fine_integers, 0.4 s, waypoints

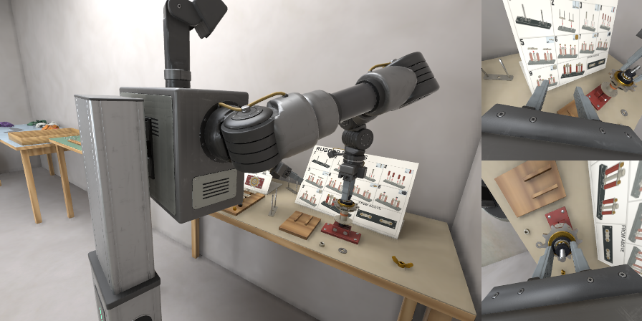R 575 -241 159, 0 0 -100, 99 11 0, 33. L 574 -23 161, 76 -42 -49, -48 -88 0, 50. Base. Camera -235 -571 488, 64 72 -27, 76 -65 5
57509,-24099,15857,20874,23417,4,3321,57410,-2319,16099,24396,-6217,14229,4978,0,0,0

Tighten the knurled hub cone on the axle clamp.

57496,-24075,15846,20894,23400,2,1321,57410,-2322,16100,24397,-6215,14229,4978,0,0,0
